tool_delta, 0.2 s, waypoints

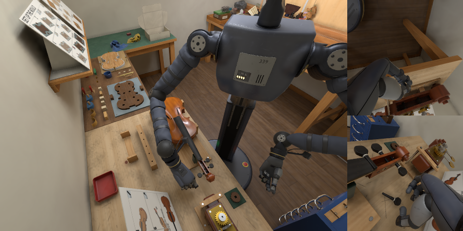R 20 778 291, 2 100 0, 70 -1 -71, 21, tips 16 21 106, 17 70 108, 6 44 74, -10 40 65, -21 40 59. L 373 732 234, -48 0 -88, 0 -100 0, 0, tips 15 -42 124, 23 -50 126, 6 -50 125, -10 -42 60, -22 -40 55. Base. Camera 1610, -4 73 68, 100 6 0

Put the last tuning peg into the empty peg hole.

R501500500500500498500t501501500i500502500m500500501r500499501l500499501 Lt501497499i500501499m500501499r500500499l501500499 B500500500
